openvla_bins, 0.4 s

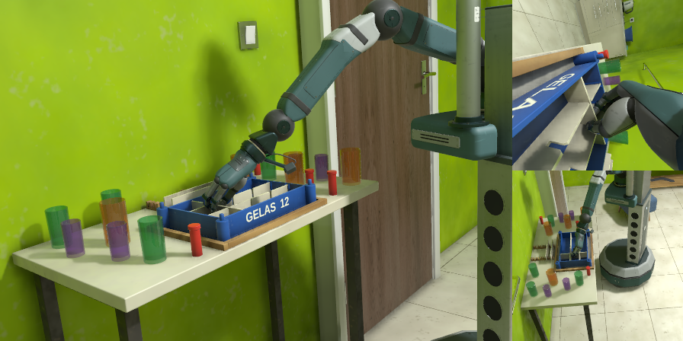R -90 83 1301, -40 78 48, -62 16 -77, 14, tips 15 33 124, 21 64 125, 4 61 125. Base. Camera 411, -8 -97 -22

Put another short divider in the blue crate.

124 79 117 128 128 128 35 128 128 128 128 126 128 128 128 128 128 128 128
